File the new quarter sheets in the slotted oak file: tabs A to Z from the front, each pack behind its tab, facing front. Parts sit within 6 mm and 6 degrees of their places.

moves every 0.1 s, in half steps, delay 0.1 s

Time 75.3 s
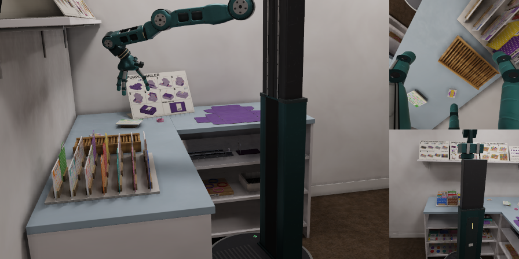C515 R421579735500600500406500467148t500416653i573542653m427542653e465501716

hold
B495500498
B484500495
B469500490
B456501485
B447501481
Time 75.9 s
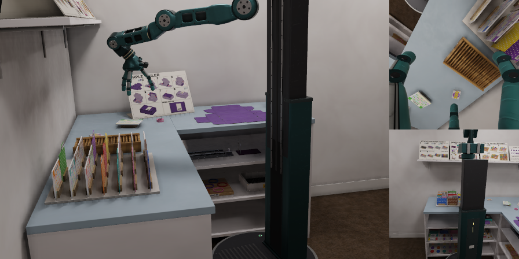C515 R428580740501600500405501469148t500416653i573542653m427542653e472501720

B443501481
B445501482
B451501483
B463501488
B477500493
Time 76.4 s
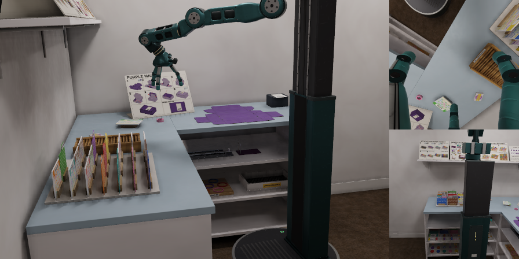C515 R461579760500600500403500476148t500416653i573542653m427542653e501501735

B491500497
B499500493
B501500483
B501500470
R504498505 B501500459
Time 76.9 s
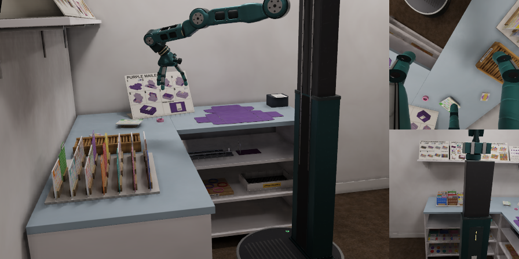C515 R465580765500600500402500479148t500416653i573542653m427542653e507501740

B500500450
R504498505 B499500442
B500500436
B500500430
R498502499 B500500426
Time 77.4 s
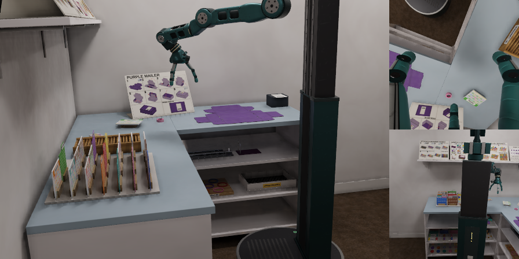C515 R479579795500600500400500500148t500416653i573542653m427542653e514501759

B500500422
R504500502 B500500421
B500500422
B500500424
B500500427
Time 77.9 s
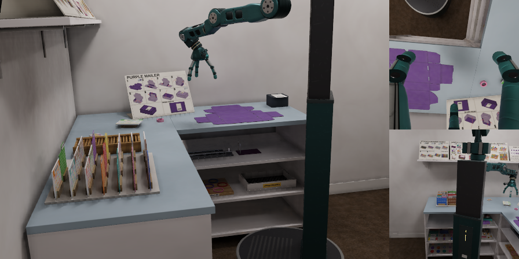C515 R508579829500600500404500529148t500416653i573542653m427542653e530501785

B500500432
B500500439
B500500447
B500500456
R498498499 B500500466
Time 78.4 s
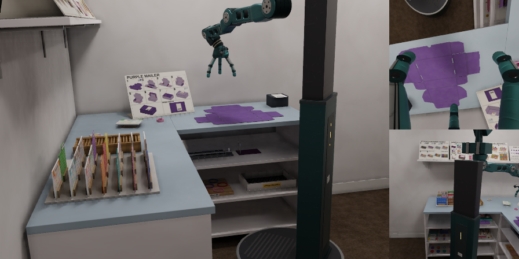C515 R536579849500600500414500551148t500416653i573542653m427542653e549501801

R496498498 B500500477
B500500488
R495500497
R496500498
hold
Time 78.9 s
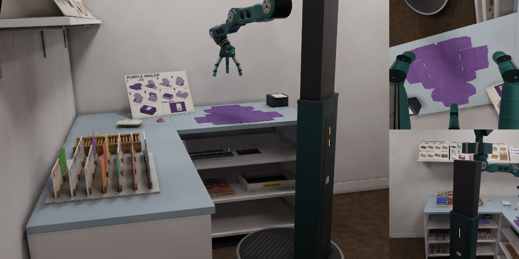C515 R544579853500600500417500556148t500416653i573542653m427542653e555501806

hold
hold
R476496508507504504500t500505500i495497500m505497500
R450490514514508507500t500511500i491495500m509495500
R425484517521512511500t500511500i490494500m510494500
R408480519524514515500t500509500i491495500m509495500
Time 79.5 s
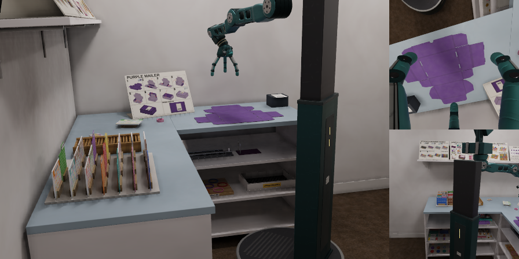C515 R538578854497600505419495558140t500421653i568539653m432539653e553502805

R399476517525516518500t500506500i491495500m509495500
R400476510524518519500t500505500i491495500m509495500
R398472505521518520500t500506500i491495500m509495500e466484480
R401472500518518521500t500507500i491495500m509495500e467480478
R411476494515518519500t500508500i490495500m510494500e471498478
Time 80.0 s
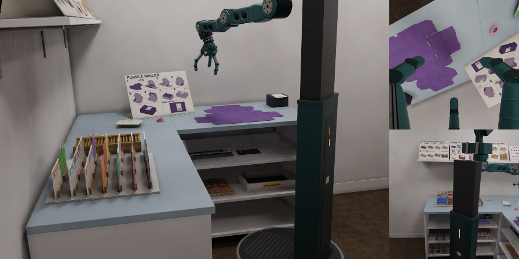C515 R511572858485595528432469566111t500433653i554531653m446531653e544502799

R419478491513516518500t500508500i490494500m510494500e472502481
R422482486509516518500t500508500i490494500m510494500e475506478
R415480478508516520500t500508500i490494500m510494500e473516474
R407478467506518523500t500508500i490494500m510494500e469526472
R406476459503520524500t500508500i491495500m509495500
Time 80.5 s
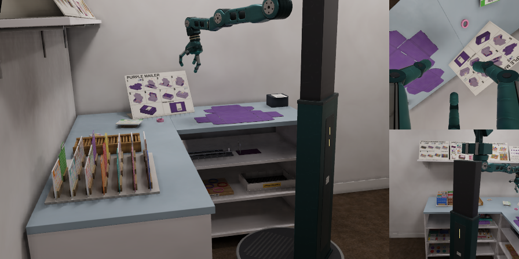C515 R488566855475587541450452572080t500446653i539523653m461523653e536503793

R408480451501522523500t500512500i495497500m505497500
R411482446499522524500t500512500i496498500m503498500
R415484439494520524500t500505499i497498499m503498499
R419486435492520523500t500508498i487492496m513492496
R425488429489520521500t500504500i500500499m501500500
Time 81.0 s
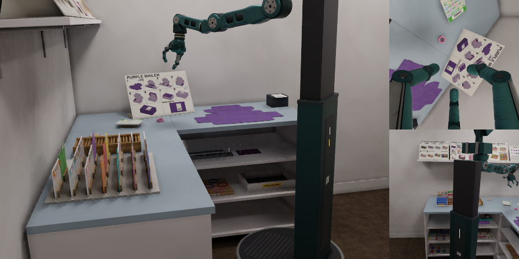C515 R463560841466581547477444580057t500461653i530518653m469518653e528507784

R430490422485518519500t500508499i493496498m507496498
R435492418483518518500t500501501i506504502m494504502
R438492415482516517500
R443492411480516517500
R449494408478514516500
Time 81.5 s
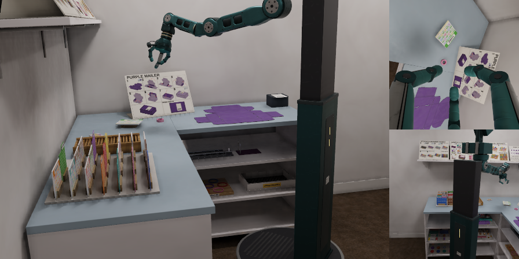C515 R444557820460581543502454589049t500466652i528516652m472516652e522512774

R455494406477514513500
R457492405477512510500
R461490403475512509500
R466490401473510508500
R471490401473508508500
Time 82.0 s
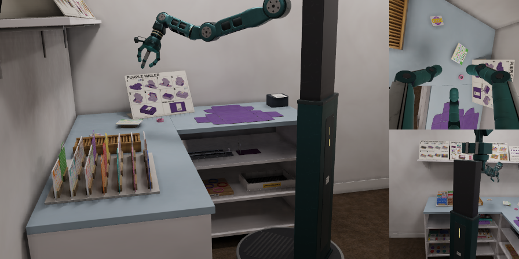C515 R431555793456584531519475595052t500466653i530517653m470517653e517518764

R476488399472508506500
R481486399472508506500
R483484399471506503500
R488482399470504500500
R491480398470502500500
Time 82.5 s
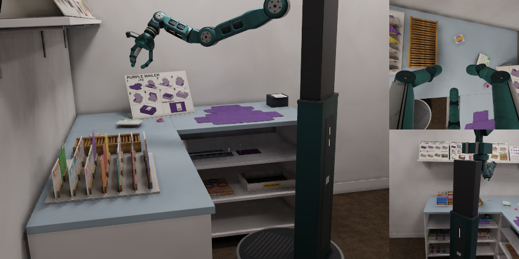C515 R425552765453588512527501596052t500466653i530517653m470517653e515523755

R496480405472502501500
R499482420478502499500
R500486444485500499500
R502494471491500500500
hold
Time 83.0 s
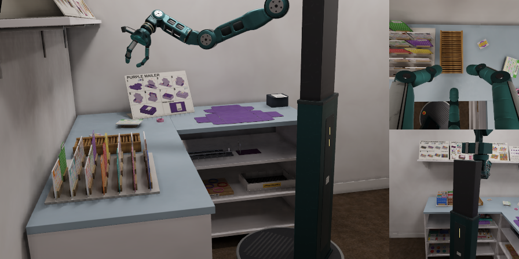C515 R423547742454589493529522593052t500466653i530517653m470517653e514525747

hold
hold
hold
hold
R499498502
